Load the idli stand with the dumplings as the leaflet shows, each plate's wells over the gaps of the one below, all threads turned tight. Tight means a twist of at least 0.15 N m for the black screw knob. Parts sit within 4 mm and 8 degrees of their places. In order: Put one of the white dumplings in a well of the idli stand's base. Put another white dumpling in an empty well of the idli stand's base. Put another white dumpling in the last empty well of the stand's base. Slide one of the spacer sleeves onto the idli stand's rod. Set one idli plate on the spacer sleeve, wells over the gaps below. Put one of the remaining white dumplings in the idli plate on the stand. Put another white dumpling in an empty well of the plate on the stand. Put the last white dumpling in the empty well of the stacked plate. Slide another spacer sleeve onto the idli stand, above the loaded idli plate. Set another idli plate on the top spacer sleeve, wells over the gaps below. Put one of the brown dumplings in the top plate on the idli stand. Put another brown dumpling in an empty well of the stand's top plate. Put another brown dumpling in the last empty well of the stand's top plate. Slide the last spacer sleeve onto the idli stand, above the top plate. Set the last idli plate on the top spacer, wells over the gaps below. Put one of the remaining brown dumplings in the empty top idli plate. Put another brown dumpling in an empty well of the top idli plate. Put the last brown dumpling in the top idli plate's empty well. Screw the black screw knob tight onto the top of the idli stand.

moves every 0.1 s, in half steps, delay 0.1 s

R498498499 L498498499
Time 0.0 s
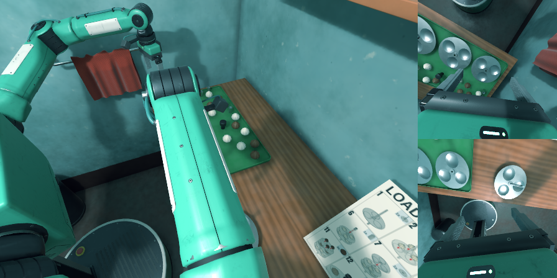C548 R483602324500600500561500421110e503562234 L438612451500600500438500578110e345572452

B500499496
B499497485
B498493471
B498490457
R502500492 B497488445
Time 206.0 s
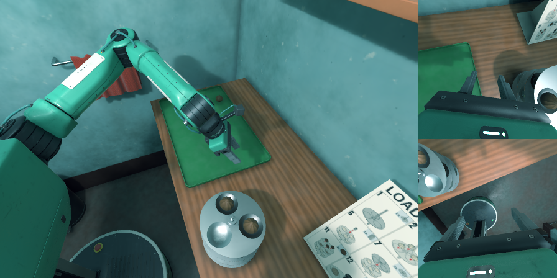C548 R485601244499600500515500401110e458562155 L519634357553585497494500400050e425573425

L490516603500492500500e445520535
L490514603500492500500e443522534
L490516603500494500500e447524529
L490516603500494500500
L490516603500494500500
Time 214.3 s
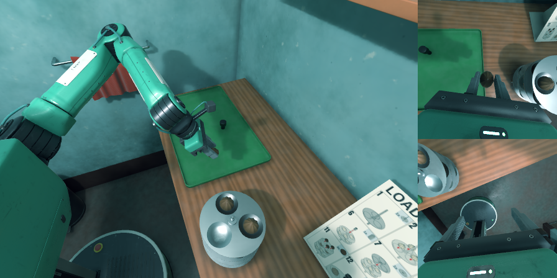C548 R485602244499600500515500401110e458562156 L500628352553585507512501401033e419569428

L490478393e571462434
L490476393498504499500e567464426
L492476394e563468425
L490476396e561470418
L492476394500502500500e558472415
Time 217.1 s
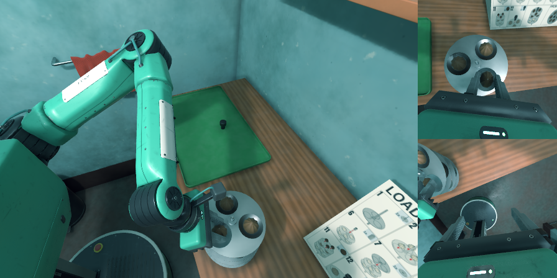C548 R485602244499600500515500401110e458562155 L503630292553585504508500400033e457559379

L496514502
L497504503500500500503
hold
L497498500500500500507
hold
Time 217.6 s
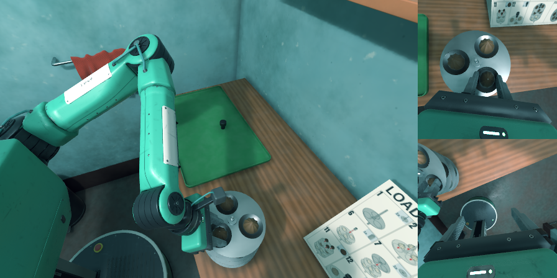C548 R485602244499600500515500401110e458562155 L503634292553585504508500400040e458561378

L497494500
L489476501
L478456505
L468442523501500506500e473470529
L466442550498500512500e461474553
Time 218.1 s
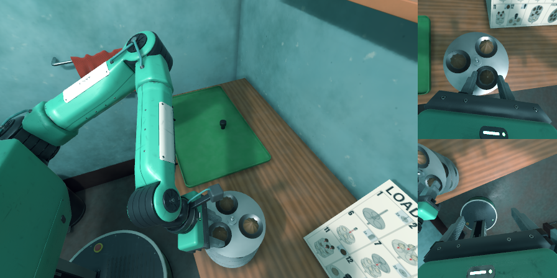C548 R485602244499600500515500401110e458562155 L501629292553585504508500400047e456558379

L482470578498500514500e459498578
L498506600498500514500e461522587
L508524606498500514500e460534589
L510526607500500513500e457536584
L510526604498500512500e454538577
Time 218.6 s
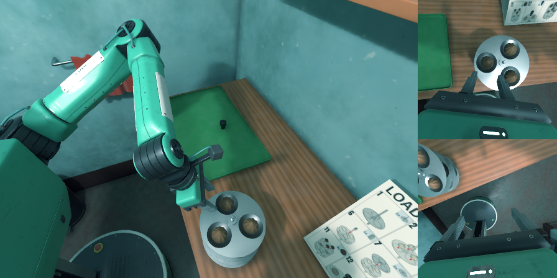C548 R485602244499600500515500401110e458562155 L498625313542591503508500400047e445559399

L510526604498500512500e453540572
L508526606500500513500e453536563
L510526604501500511500e454532555
L510526604499500510500e453532550
L510524604498500512500
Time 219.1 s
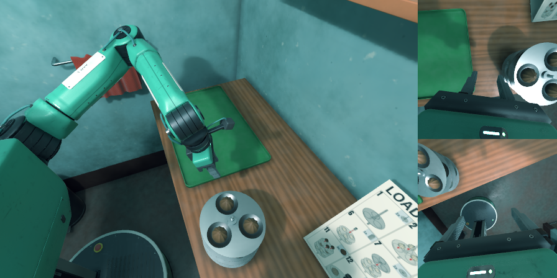C548 R485601244499600500515500401110e458562155 L501632342532595502507500400047e432568418

L510524604500498513500
L510526604501498511500
L511526603499500510500
L511524603498500512500e472520521
L510522604500500513500e476514516
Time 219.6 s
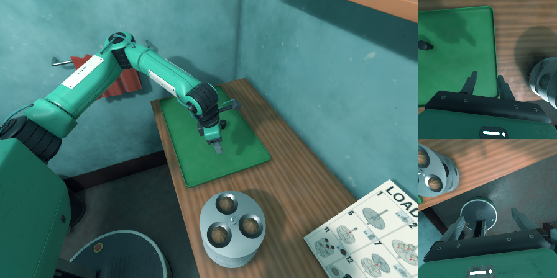C548 R485602244499600500515500401110e458562155 L505640371521598501508500400047e420577429

L510524604501500511500e484520513
L511526603499500510500e490520509
L511524603499500510500
L511522603501500511500
L511524603501500511500
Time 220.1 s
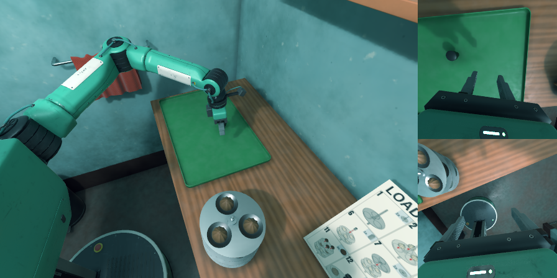C548 R485602244499600500515500401110e458562155 L508647400510599500507499400047e415582433

L509524601501500511500
L509524593499500510500
L506526562501500506500
L503530531
L501518508502500501500e514502493
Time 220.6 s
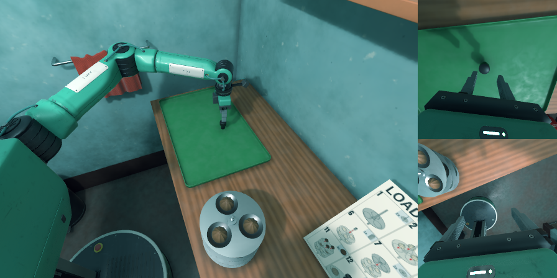C548 R485602244499600500515500401110e458562155 L511654425500600499507499400047e417587432

hold
L500496497
hold
hold
hold
L498496496
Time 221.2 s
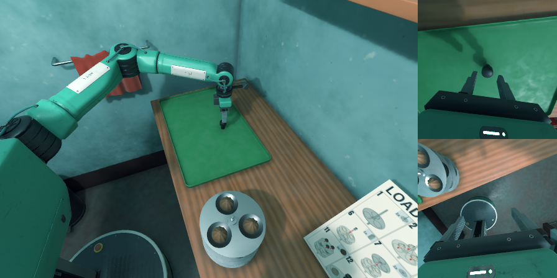C548 R485602244499600500515500401110e458562155 L511657426500600500507500400047e418587432

hold
L498496496
hold
hold
L497512500
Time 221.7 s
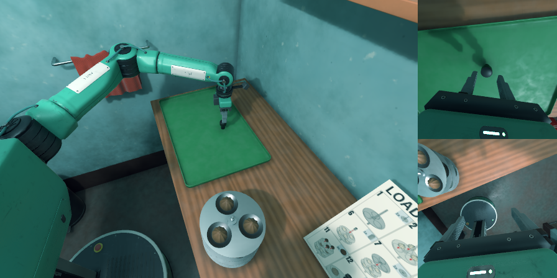C548 R485602244499600500515500401110e458562155 L511657426500600500507500400047e418587432

L496526502
L496532502
L497532500
L497528497
L498522499
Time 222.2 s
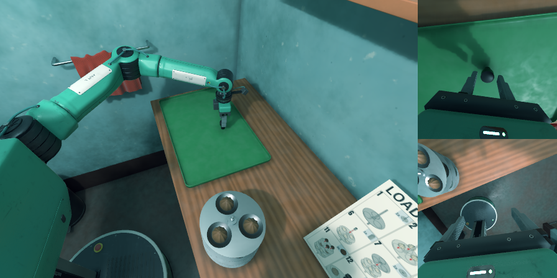C548 R485602244499600500515500401110e458562155 L511665426500600500507500400047e419590432

L498510499
L498502499
hold
L497498497500500500479
hold
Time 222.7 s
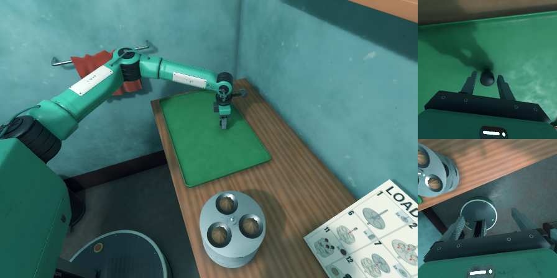C548 R485602244499600500515500401110e458562155 L511667426500600500507500400045e419591432

hold
hold
L498486499
L500466500501500498493
L499442492501494498504
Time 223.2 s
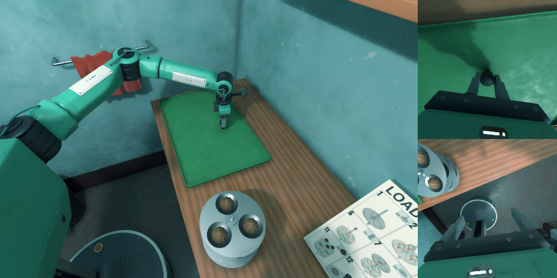C548 R485602244499600500515500401110e458562155 L511665426500600500507500400031e419591432

L498422475500488500500
L497422451500482500500
L497440425500480500500e512468489
L496456408499478502500e517470486
L495462402500478503500
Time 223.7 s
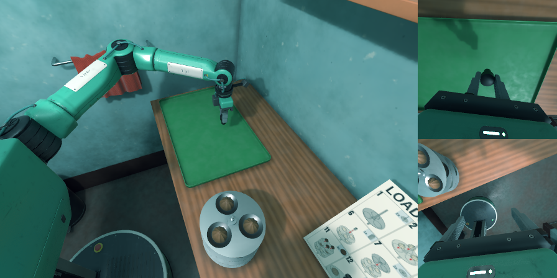C548 R485602244499600500515500401110e458562155 L511648413501600500522500402031e418583432

L497464401500480500500
L498466402500480500500
L497468401500480500500
L497468401500480500500e534474471
L495466402500480500500e535468467
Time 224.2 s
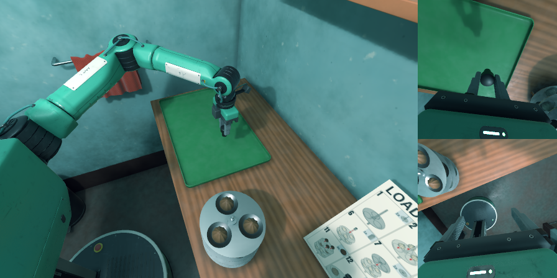C548 R485602244499600500515500401110e458562155 L510640386500600501540500409031e424577427

L495466402499480502500
L495466402500478500500
L495466402500478500500
L498466402498480499500
L498466402498480499500
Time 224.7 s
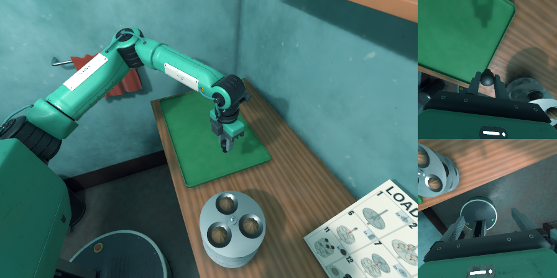C548 R485602244499600500515500401110e458562156 L509631360500600500558500419031e433570418

L495466402500480500500e540468445
L495466402500480500500
L495466402500480500500
L497468404500480500500
L497468404500480500500
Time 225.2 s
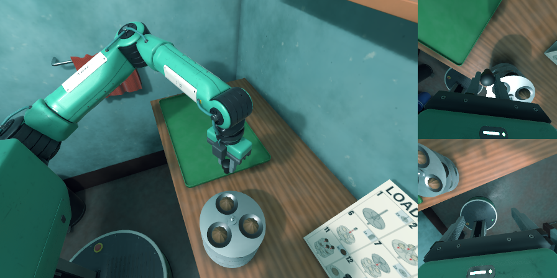C548 R485602244499600500515500401110e458562156 L508622333500600501573500431031e444561403

L497466404498480499500
L495466402498478499500
L497466404500478500500e528472422
L496480408500478500500e526478422
L497502417498476499500
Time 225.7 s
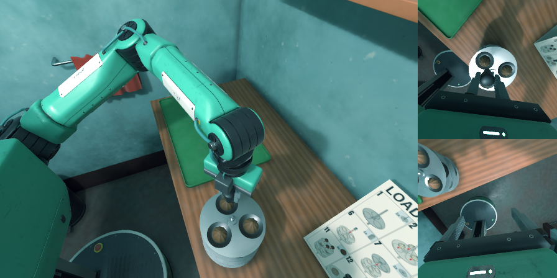C548 R485601244499600500515500401110e458562155 L508614306500600501585501447031e452554384

L497522441498482499500
L497534472500492500500
L497530495
hold
hold
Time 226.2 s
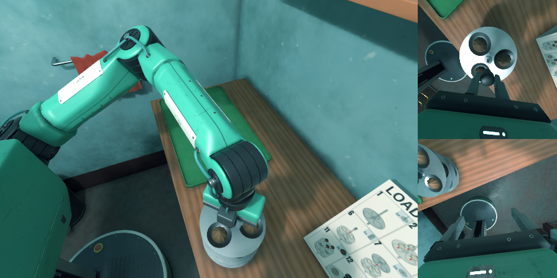C548 R485602244499600500515500401110e458562156 L508620295500600500590500457031e457554373

hold
hold
hold
L497500503
L498500506
hold
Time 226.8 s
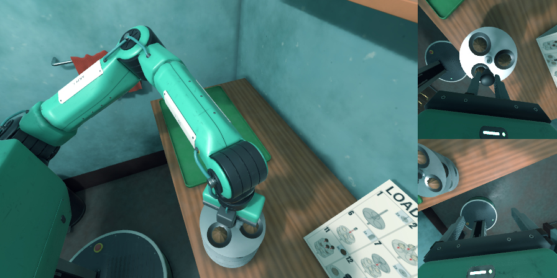C548 R485602244499600500515500401110e458562155 L508620295500600500590500457031e457554373

hold
L496498502
hold
L497498503
L501500506
L501500508
L501500511
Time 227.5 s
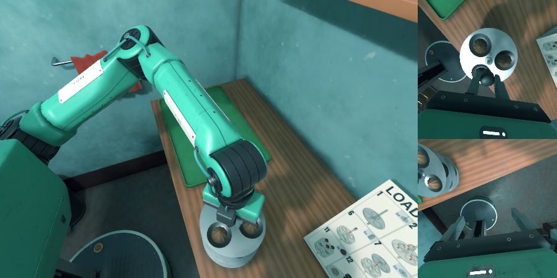C548 R485602244499600500515500401110e458562155 L508620296500600500590500457031e457555374

L501502511
L501502511
L501502511
L501500511
L501500511
